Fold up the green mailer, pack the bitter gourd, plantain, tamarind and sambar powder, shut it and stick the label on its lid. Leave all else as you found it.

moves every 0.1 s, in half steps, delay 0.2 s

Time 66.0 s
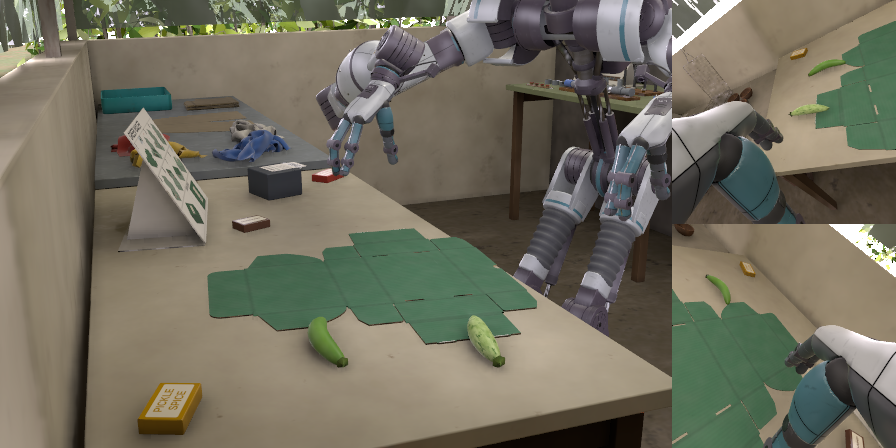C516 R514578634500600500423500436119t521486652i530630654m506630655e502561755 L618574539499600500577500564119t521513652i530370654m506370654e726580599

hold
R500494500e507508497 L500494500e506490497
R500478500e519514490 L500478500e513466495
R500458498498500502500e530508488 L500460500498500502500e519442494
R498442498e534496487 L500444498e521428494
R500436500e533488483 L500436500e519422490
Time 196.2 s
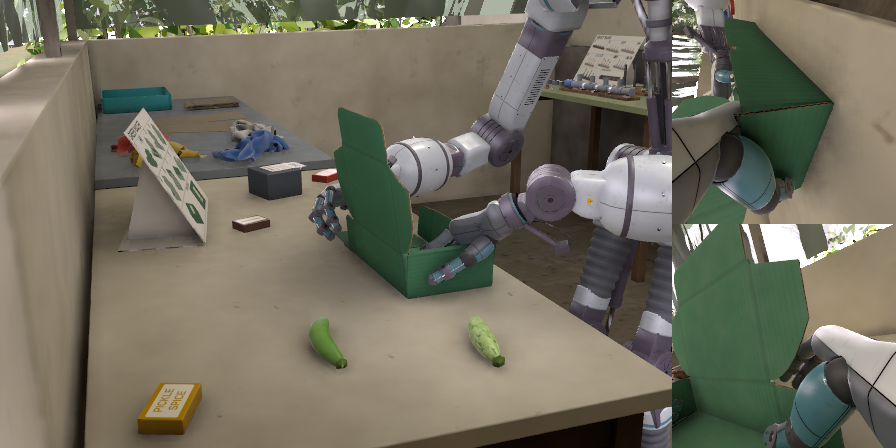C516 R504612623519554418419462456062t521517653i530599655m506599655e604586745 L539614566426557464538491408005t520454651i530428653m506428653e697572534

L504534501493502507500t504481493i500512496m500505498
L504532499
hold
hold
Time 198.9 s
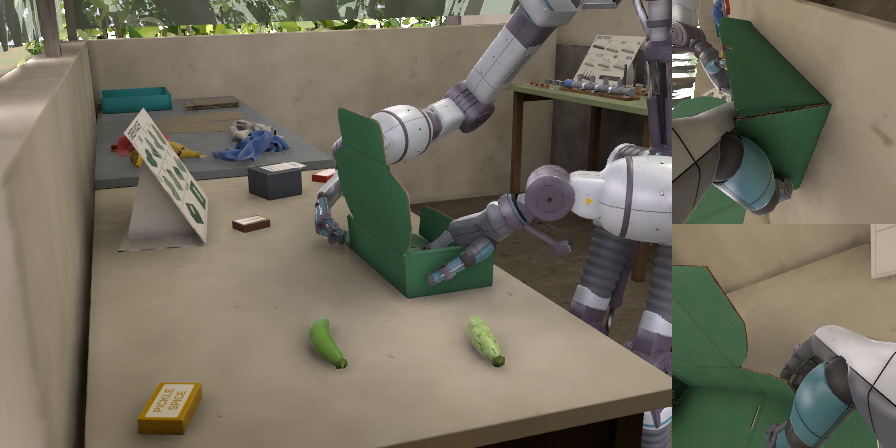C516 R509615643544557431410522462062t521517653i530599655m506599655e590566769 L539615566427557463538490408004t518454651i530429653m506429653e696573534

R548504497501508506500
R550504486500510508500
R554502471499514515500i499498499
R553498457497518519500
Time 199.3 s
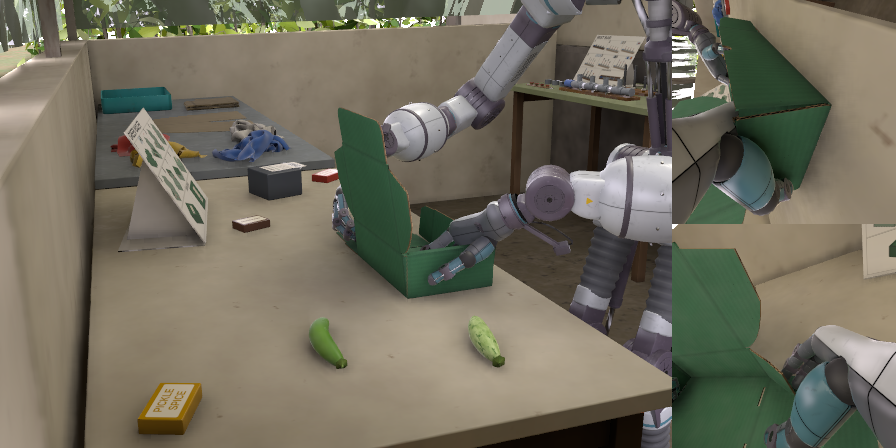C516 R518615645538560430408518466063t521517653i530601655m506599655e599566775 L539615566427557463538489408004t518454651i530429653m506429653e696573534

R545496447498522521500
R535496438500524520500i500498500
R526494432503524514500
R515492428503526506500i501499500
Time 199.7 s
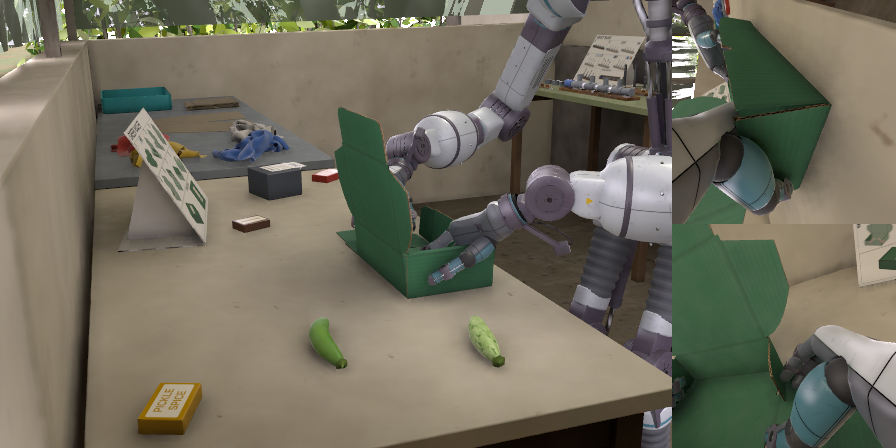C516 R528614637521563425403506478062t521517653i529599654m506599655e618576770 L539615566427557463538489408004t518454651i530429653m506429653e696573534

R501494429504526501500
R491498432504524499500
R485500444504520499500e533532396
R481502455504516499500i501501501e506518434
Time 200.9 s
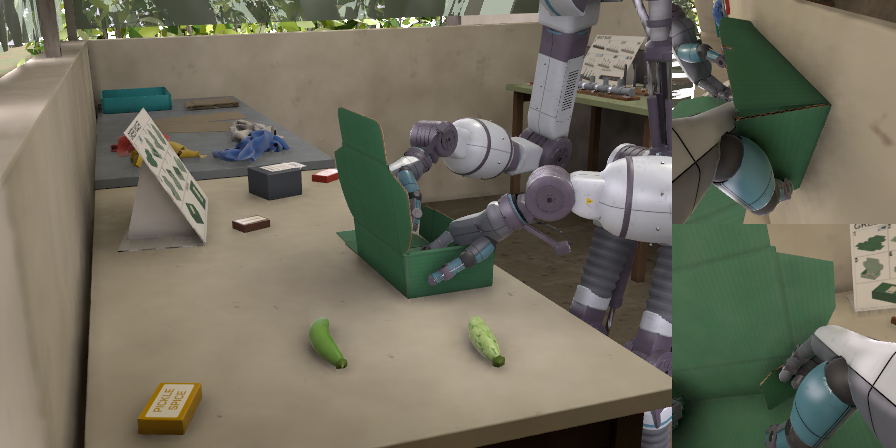C516 R527607626506575434401497488062t521517653i530599655m506599655e632593740 L539615566427557463538489408004t518454651i530429653m506429653e696573535

R505460580526448507500i500499500e402414625
R515468577523448512500i500499500
R531476567518450519500
R542484559515452526500
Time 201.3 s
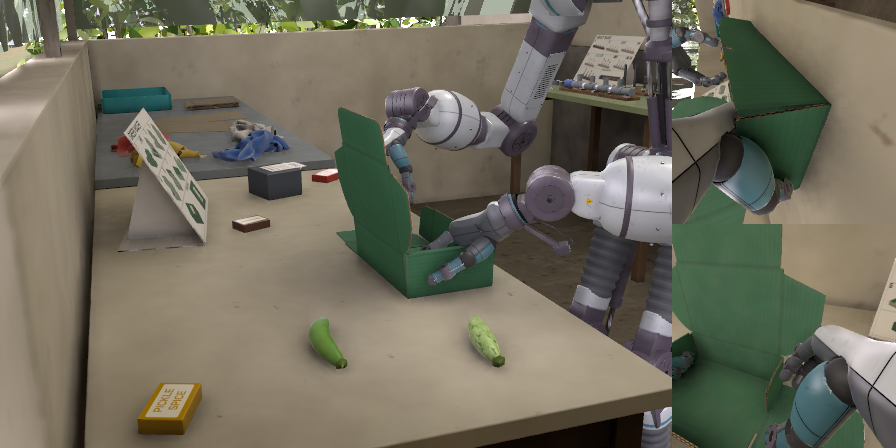C516 R528598644521587455411498454062t521517653i530600654m506599655e614580762 L539615566427557463538489408004t518454651i530429653m506429653e696573535

R549490556514452530500
R553492553512452530500
R556498548512452530500
R557504542512452530500e510424565
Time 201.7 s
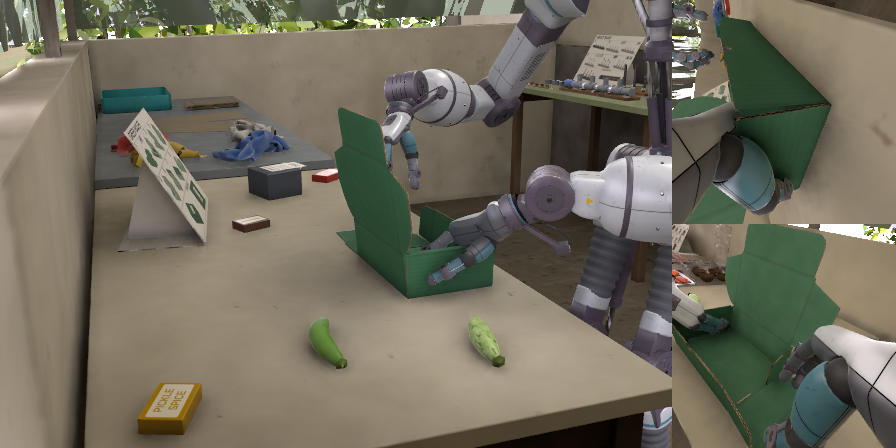C516 R535594658517595473433491426062t521517653i530599654m506599655e609563783 L539615566427557463538490408004t518454651i530429653m506429653e696573534

R561512531515456534500e520442549
R565524518515462538500
R564540504516466540500
R556552493516468540500
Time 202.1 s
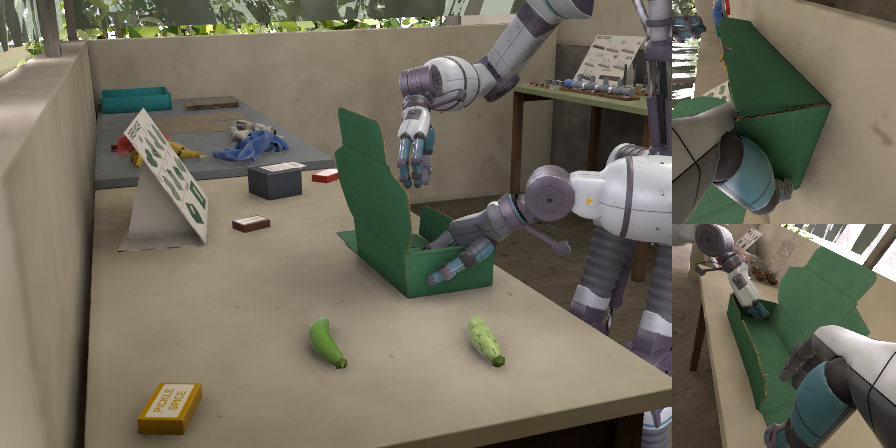C516 R547595668501599484464486408062t521517653i530599654m506599655e613548796 L539615566427557463538489408004t518454651i530429653m506429653e696573534

R534568485518472529500
R512578479519478515500
R497558484513486504500
R497526493506494499500
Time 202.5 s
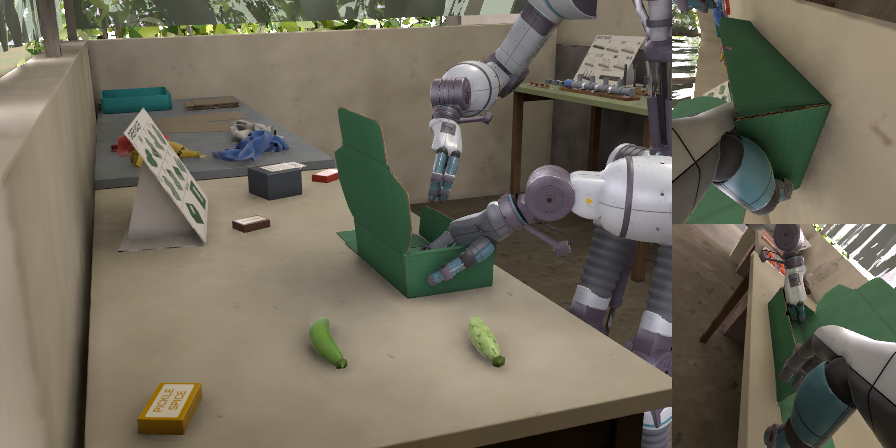C516 R558605668477597493489490401062t521517653i530599654m506599655e619547798 L540615566427557463538489408004t518454651i530429653m506429653e696573534

hold
hold
hold
hold
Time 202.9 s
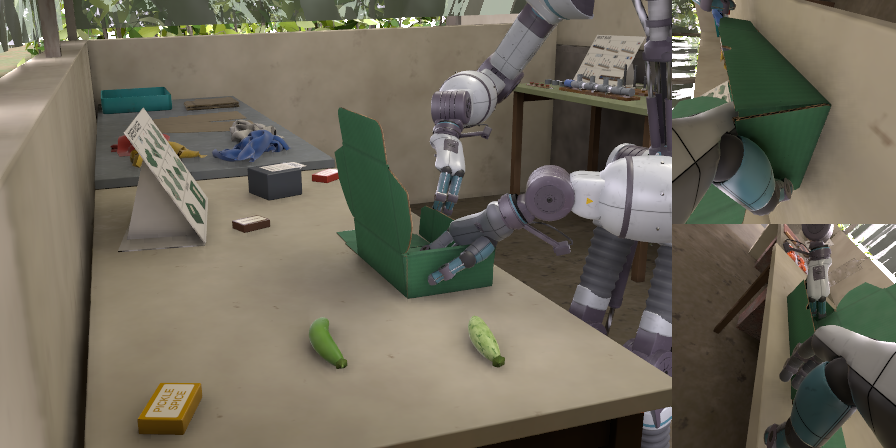C516 R557612666475597498495497400062t521517653i530599654m506599655e615550795 L539615566427557463538489408004t518454651i530429653m506429653e696573534

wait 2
R498504498
hold
R500502498
hold
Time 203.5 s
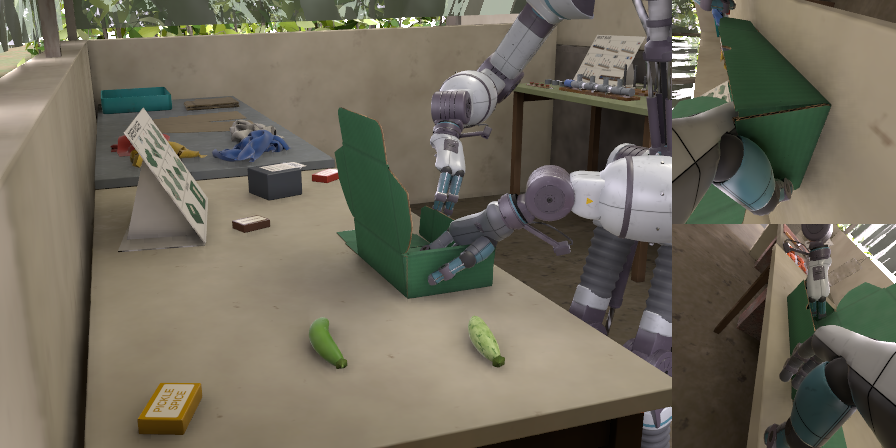C516 R557612666475597498495496400062t521517653i530599654m506599655e615550796 L539615566427557463538489408004t518454651i530429653m506429653e696573534

R497512493e507514493
R491534483e508532478
R481540475e499536472
R465522476
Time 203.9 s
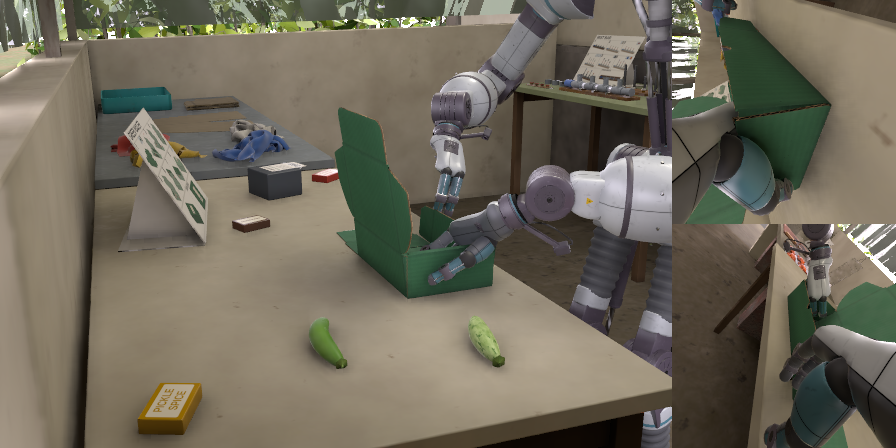C516 R557614666475597498495496400062t521517653i530599654m506599655e615551795 L539615566427557463538489408004t518454651i530429653m506429653e696573534

R450504481498498500500
R442498483496494501500
R436494476493488495500
R433488468490482481500e397476481
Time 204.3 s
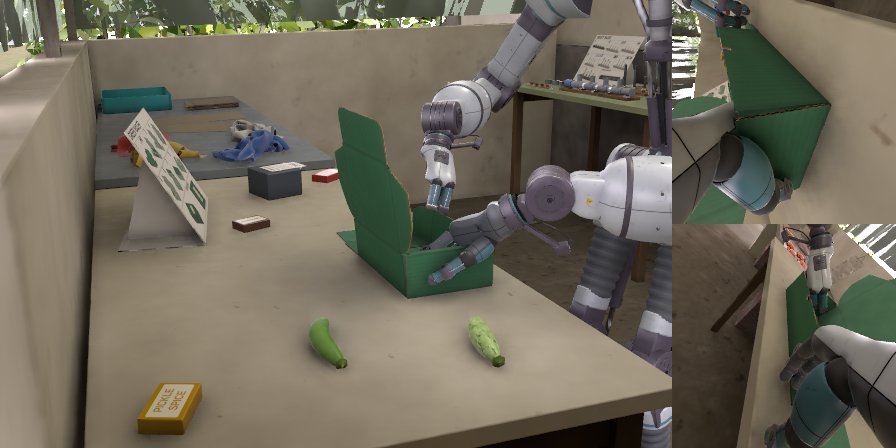C516 R550618661475597497496496400062t521517653i530599654m506599655e612556790 L539615566427557463538489408004t518454651i530429653m506429653e696573535

R433486460486476468500e390480466
R438486451485472462500e400502446
R448484441485470466500
R465490435488470480500
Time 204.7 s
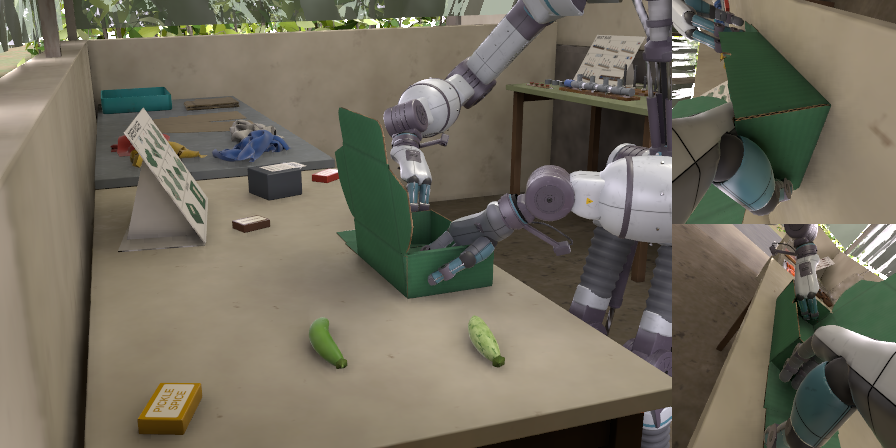C516 R538616655490599487509488401062t521517653i530599654m506599655e593552786 L539615566427557463538489408004t518454651i530429653m506429653e696573535

R481494432492474491500
R496498436501482494500
R509498441511490494500
R525498448516496497500
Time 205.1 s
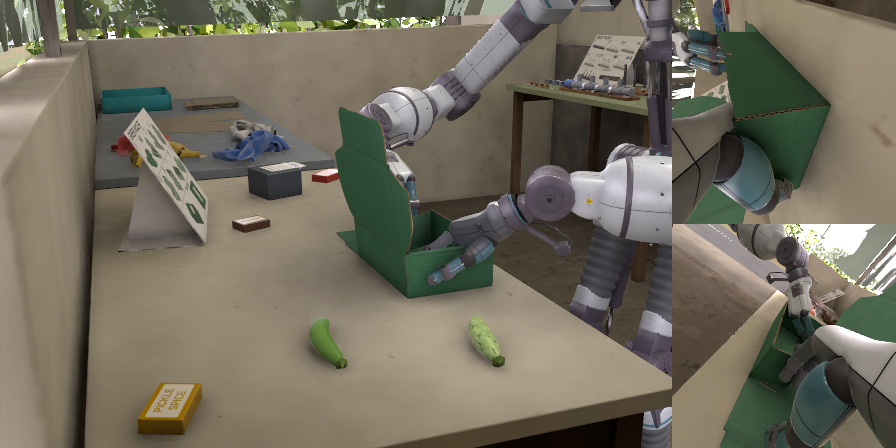C516 R533614642506598479526478406061t521517653i530598654m506599655e580558771 L539615566427557463539489408004t518454651i530429653m506429653e697573535

R535500459516500497500i500502501
R538502472514500497500
R535502483512500498500
R529502490510500500500
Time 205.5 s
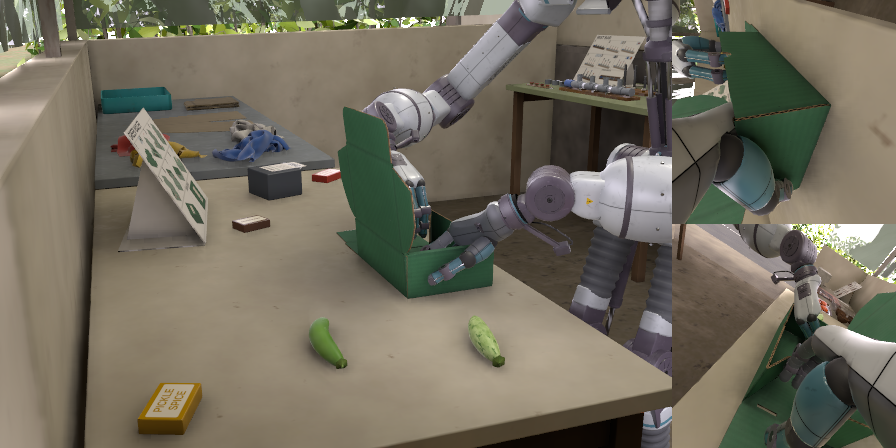C516 R538613633509599490529487405062t521517653i530599655m506599655e573562761 L539615566427557463539489408004t518454651i530429653m506429653e697573535

R499500506500500500500
R446502535484500501500
R436490551465504500500i500500499e525470565
R492464542449512498500e543448600
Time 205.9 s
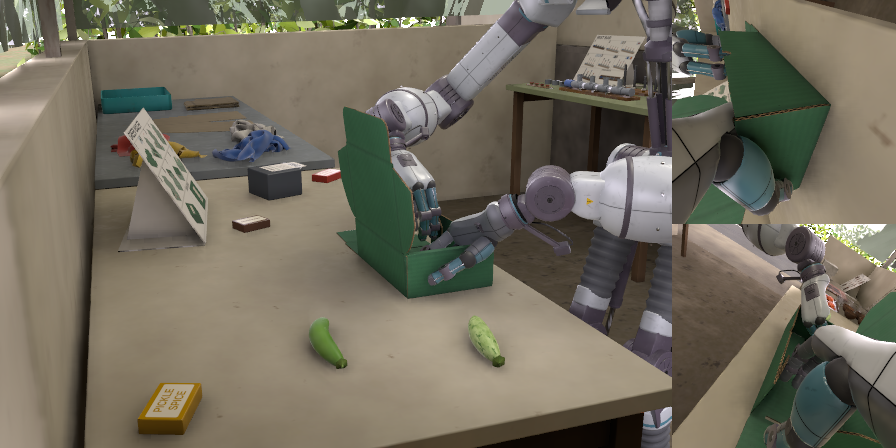C516 R541613633509599492529490405062t521517653i530600655m506599655e573562760 L540615566427557463538490408004t518454651i530429653m506429653e696573535

R552450525444520494500e557436615
R578460516450526493500e565440604
R581480507456530492500e578466579
R564494482462534495500e601522540
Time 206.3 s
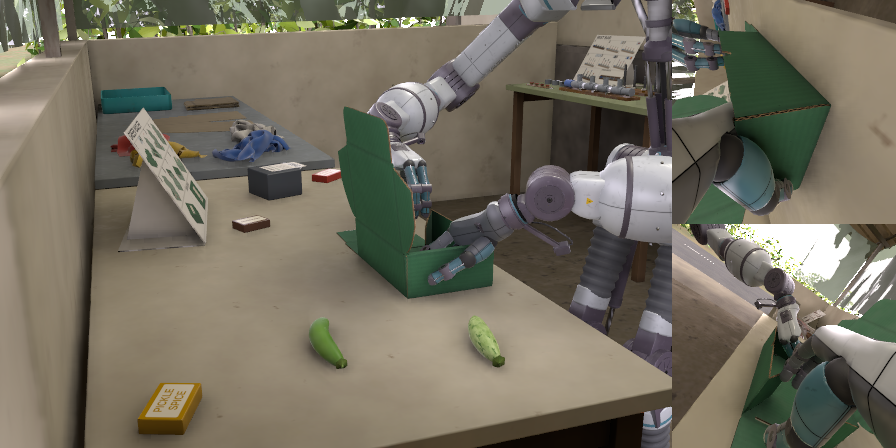C516 R542605639508591459519458411062t521517653i530599654m506599655e580553777 L540615566427557463538489408004t518454651i530429653m506429653e697573534

R549506458467536498500e614568501
R532510443475528499500e591576475
R513506442484518501500
R492502457492510502500
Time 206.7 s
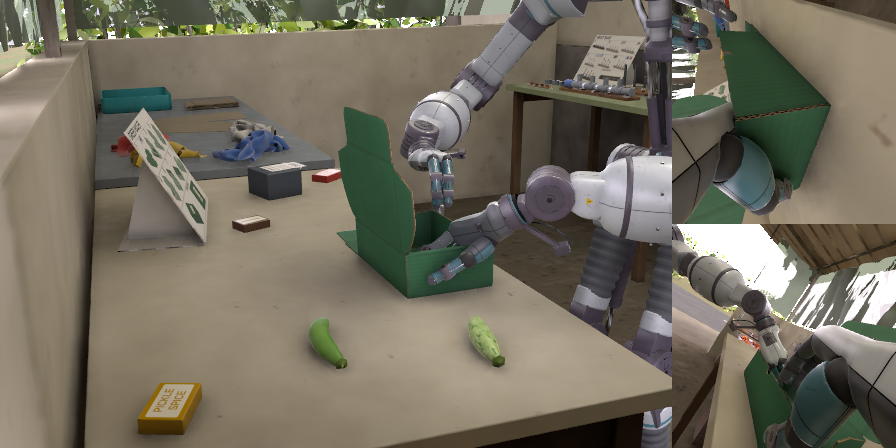C516 R554604634499578437498437422062t521517653i530599654m506599655e598554787 L540615566427557463538489408004t518454651i530429653m506429653e696573534

R477500478
R471496489 L502530498491510508500e506492487
R474496493 L499530494487520507500e495472462
R482500493 L499536494487518507500
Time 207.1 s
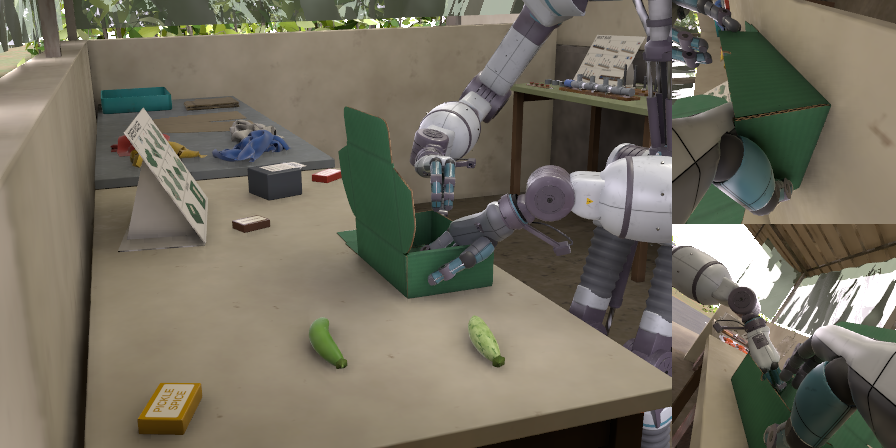C516 R552603626494574433494433426062t522516653i530599654m506599655e603562781 L539615566426557463538489408005t518454651i530429653m506429653e696573535

L499542494487512507500
Rt494500500 L500542498487510507500
Rt493501500 L500542498487510507500
Rt493501500 L499542496
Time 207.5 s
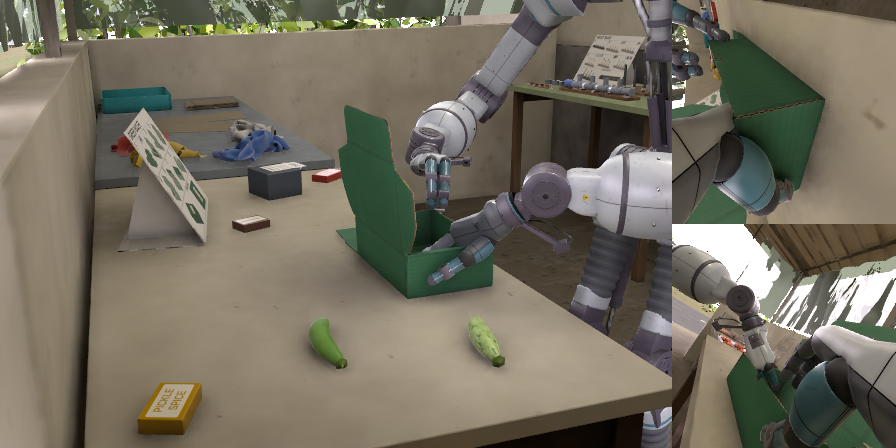C516 R551602626494575434493433426063t526516653i530599654m506599655e600562780 L539615566426556463532481407005t519456652i530429653m506431652e694571532

Rt492502499
Rt492503499
Rt491503499
Rt491503499 Lt504482495i500509497
Rt491503499 Lt502493498i500503499m500501500
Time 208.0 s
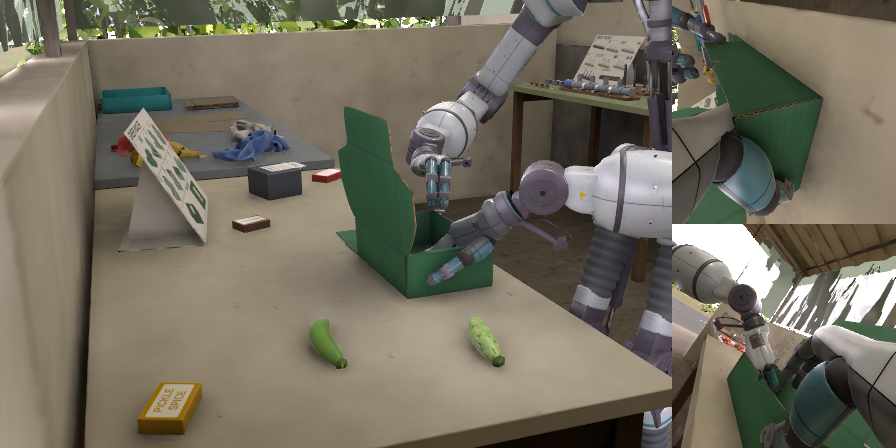C516 R551603626495575434493433426063t524515653i530599654m506599655e601562780 L539615566426556462531478407005t519456652i530430653m506432652e693571531

Rt491503499 Lt500501500i500499500m500499500
Rt491503499
R491502498 L497536494494506513500i500499500m500498500
Lt501498499i500498500m500498500
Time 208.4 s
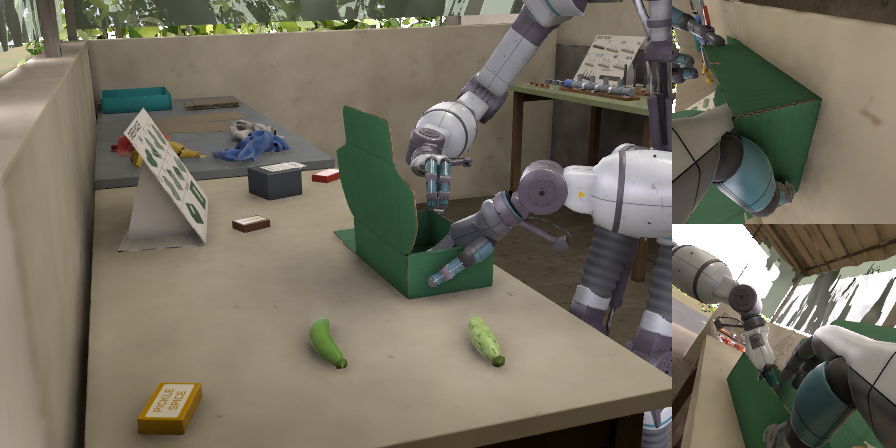C516 R551603626494575434493433426061t521517653i530599654m506599655e601562780 L540616566427558463530478407009t518460652i530429653m506432652e692570531

Lt501499499i500497500m500497500
Rt495500500 Lt501501499i500496500m500496500
Rt496499500
Rt497499500 Lt501500499
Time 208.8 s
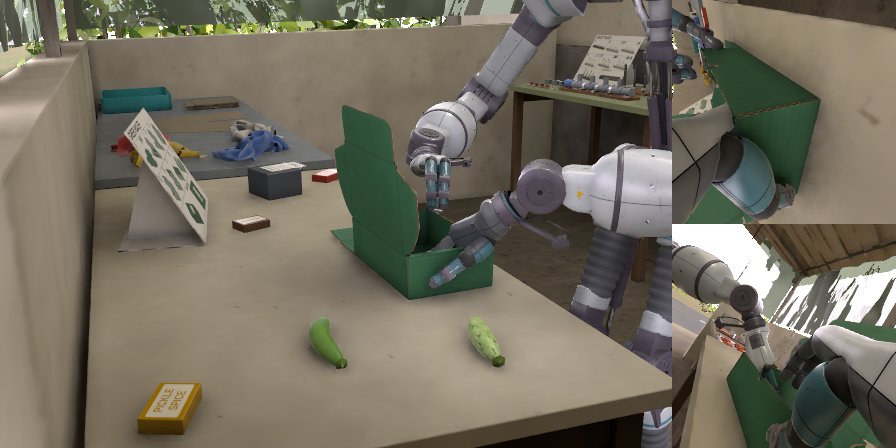C516 R550602626494574433493433426060t518519653i530599654m506599655e601563780 L540617566428559463529477407013t518462652i530427653m506429652e692570530

Rt498499500
Rt499499500 L497522494505502515500t501498499i500498500
L497512493514502512500t501498500i500498501
Rt500499500 L494500491520502510500i500497501
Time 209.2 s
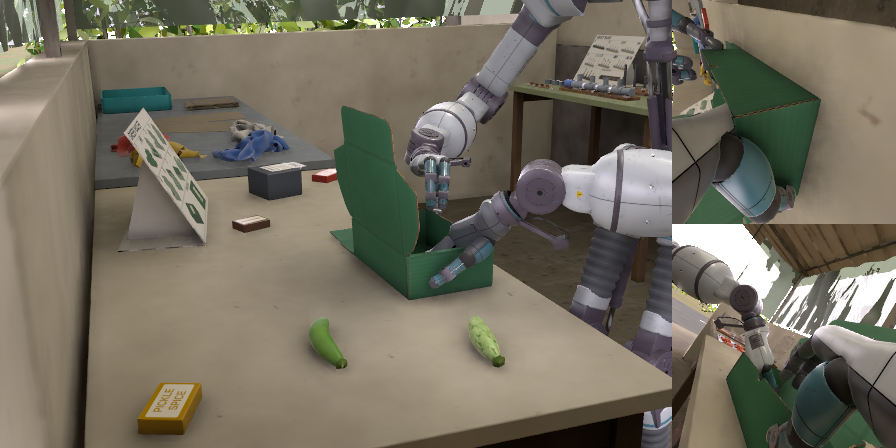C516 R550602626494574433493433426061t518518653i530599654m506599655e601563780 L540617566428559463529477407017t519463651i530425653m506427652e691570530

L494488491522502506500t503502502i500493502m500495503
Rt500499500 L497478496525502501500t503498501i500498501m500496503
Rt501499500 L500476498524500497500t502500501i500498500m500494502
Rt502500500 L502486500516500497500
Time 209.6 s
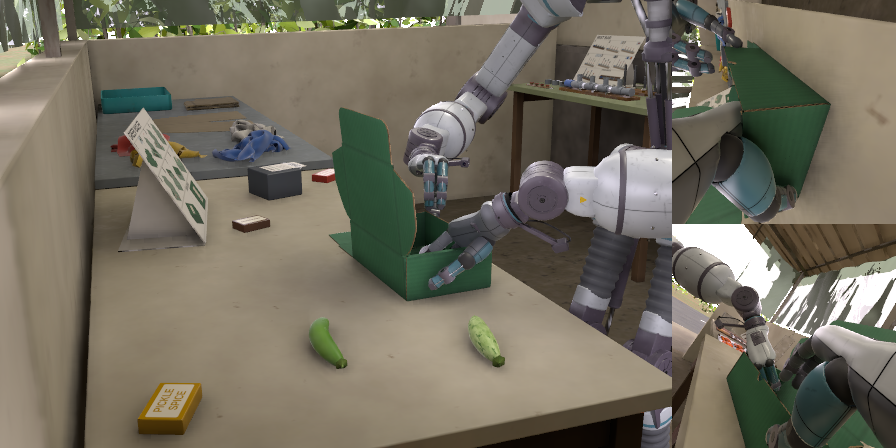C516 R549602625494574433494433426062t519517653i530599654m506599655e600563780 L539615565428564471530491405021t521464653i530421654m506424653e692567527

Rt502500500 Li500499500
Rt502500500
Lt500498500m500501500
Lt500495500i500503500m500504500
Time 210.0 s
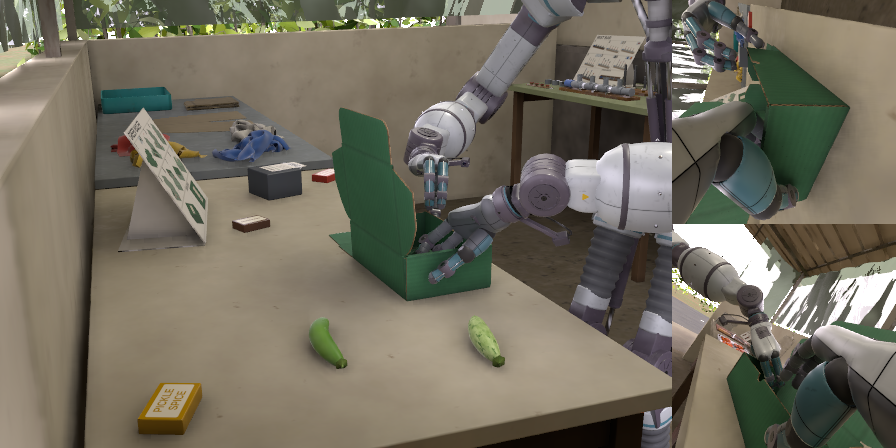C516 R549602625494574433494433426062t520517653i530599654m506599655e601563780 L539612565429567477530499405023t522464653i530420654m506420654e691563523

Lt500498500i500504500
Lt500501500i500505500m500504500
Li500504500m500504500
Li500505500m500504500
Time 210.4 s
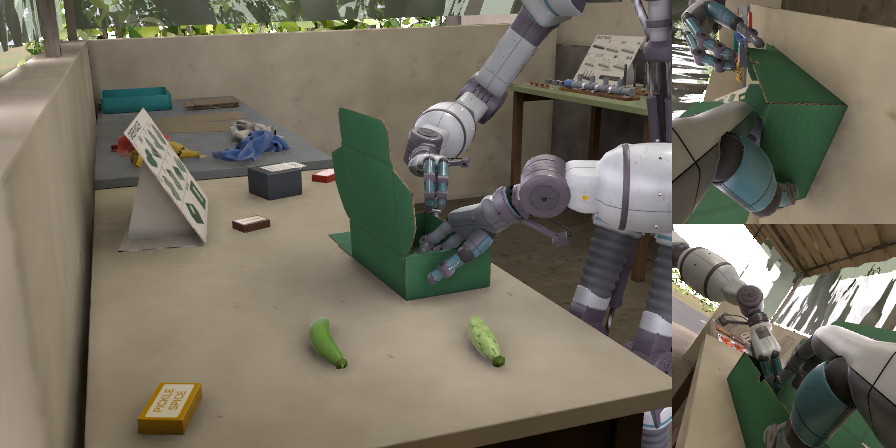C516 R550602625494574433494433426062t521517653i530599654m506599655e601563780 L539612565429567477530499405018t522462653i530423654m506424654e691563523

Li500505500m500504500
Li500505500m500504500
Li500505500m500504500
Li500505500m500504500
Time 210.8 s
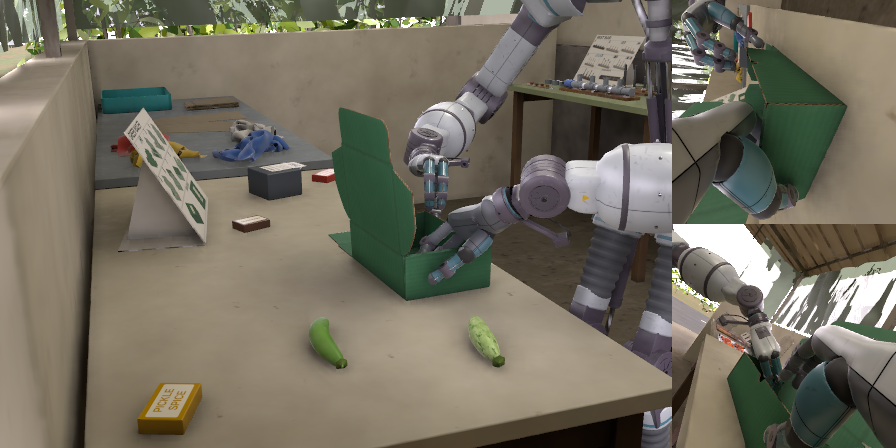C516 R550603625494574434494433426062t521517653i530599654m506599655e601563780 L539612565429567477530499405015t522464653i530428655m506428654e691563523

Li500505500m500505500
Lt500499500i500502500m500502500
Lt500493498i500503498m500500499
Lt501485496i500508496m500501498
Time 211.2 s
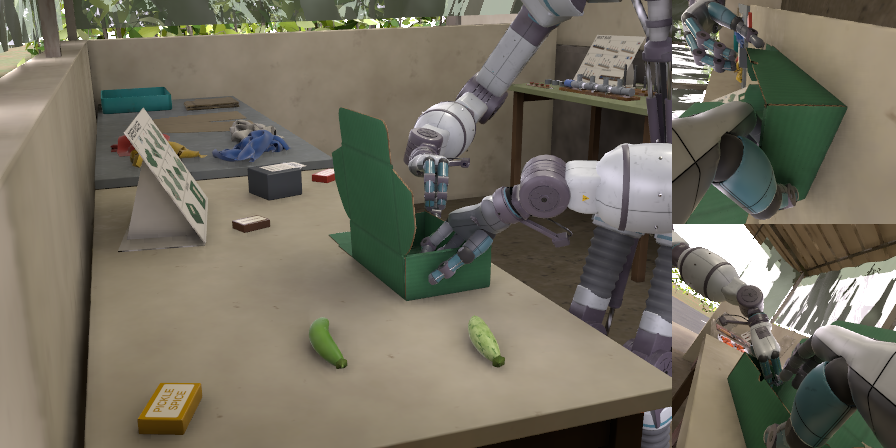C516 R550603625494574434494433426062t521517653i530599654m506599655e601563780 L539612565429567477530499405010t522464653i530434655m506433654e691563523

Lt502477493i499513494m500505497
Lt502478493i499515494
Lt502478493m500506497
Li500516493m500506497
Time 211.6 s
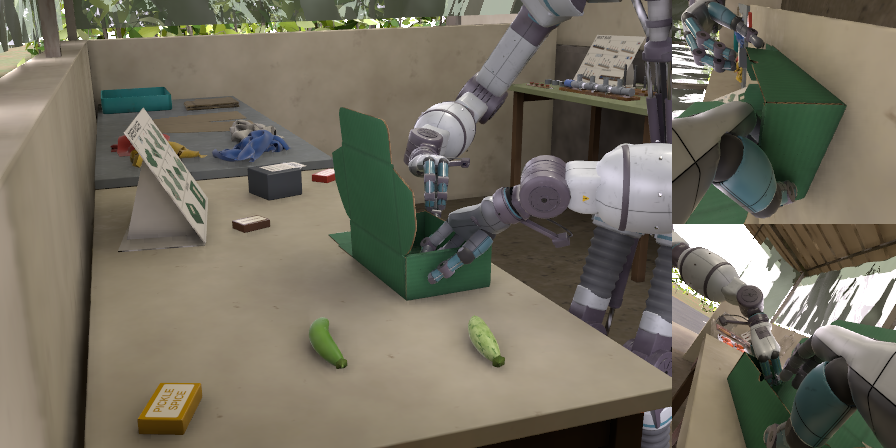C516 R550603625494574434494433426062t521517653i530599654m506599655e601563780 L539612565429567477530499405004t522459652i530434654m506434653e691563523

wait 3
L500504502498500498500
L501506504494500499500
L501512504489502504500
L503520504486502511500
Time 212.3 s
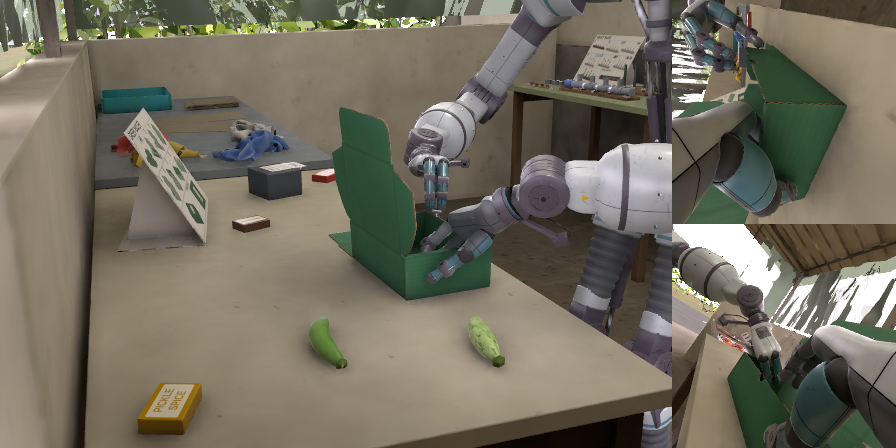C516 R550603625494574434494433426062t521517653i530599654m506599655e601563780 L539612566430567477530499405004t522459653i531435654m506435653e691563523

L503526504484502513500
L503534504484502513500
L502538502486502511500
L500542500487502507500
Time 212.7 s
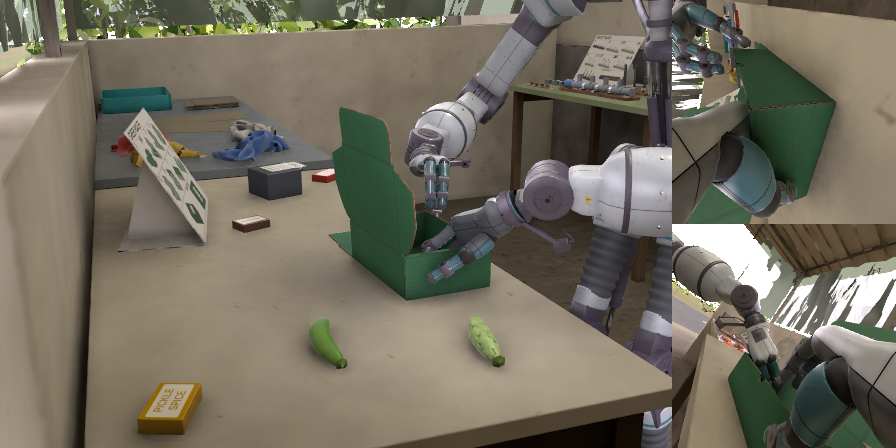C516 R550603626494574434494433426062t521517653i530599654m506599655e601563780 L539613566424559471530492405004t520460653i531435654m506436652e693565526

L500546500486502503500
L500552500486502501500
L500550498
Lt507474492i498514494
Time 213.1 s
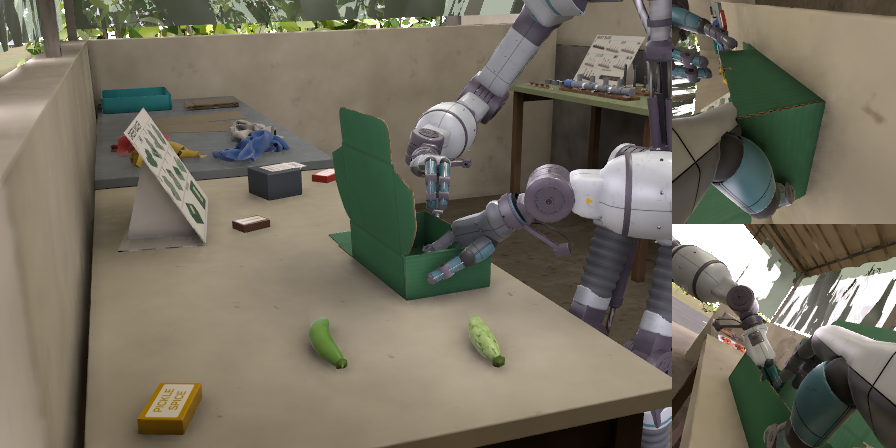C516 R550603626494574434494433426062t521517653i530599654m506599655e601563780 L539615566423555467530485406004t517461653i531436653m506438651e694567528

hold
hold
hold
hold
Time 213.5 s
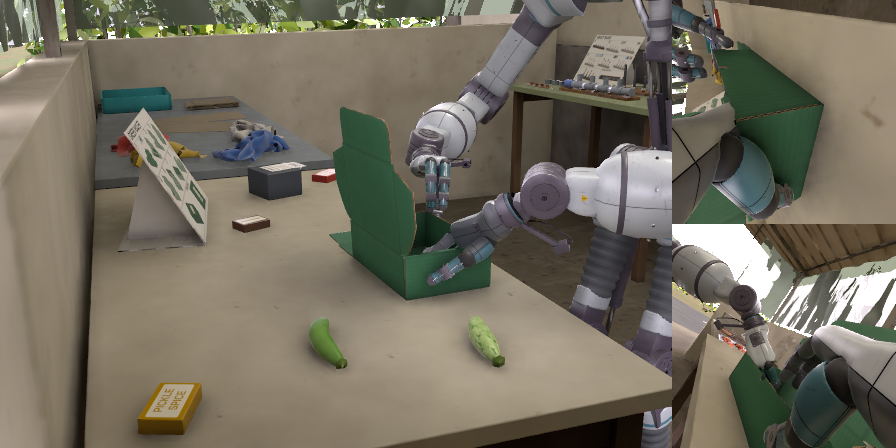C516 R550603626494575434494433426062t521517653i530599654m506599655e601563780 L539616567426558466530483406004t515462653i528436653m506438651e693568529

R514498510498496500500
R528500527496490499500t500502500i500499500m500498500 L497536496492504514500
R513502557494484499500t500505500i500495500m500495500 L499532496
R481500583490478500500t500509500i500492500m500491500e547502513
R460500597487476498500t500511500i500489500m500490500e526498509 L497530496494502513500
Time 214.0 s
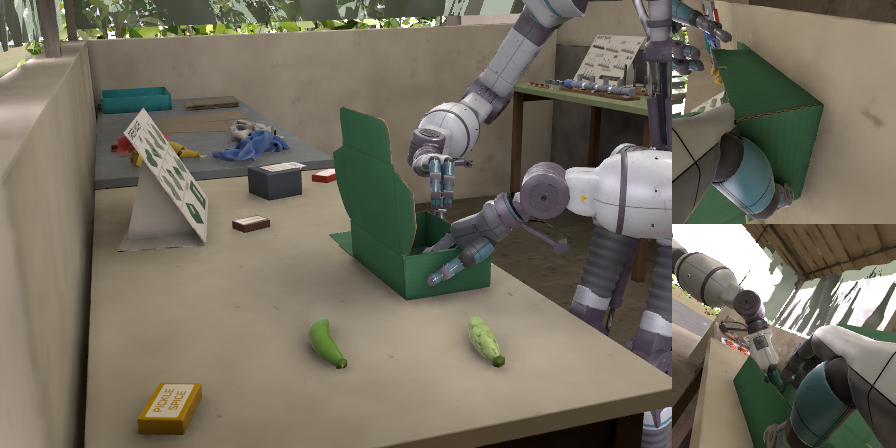C516 R554603629496574432496432426062t521517653i530599654m506599655e606563781 L539616567426558466530482406004t515462653i528436653m506438651e693569529

R449502597487476496500t500511500i500489500m500489500e503498504 L497528496
R442510590487476496500t500510500i500489500m500489500e483500495
R433512584487478496500t500509500i500490500m500495500e465502486 L499528494494502511500
R423516578487478496500t500503500i500496500m500495500e449504477
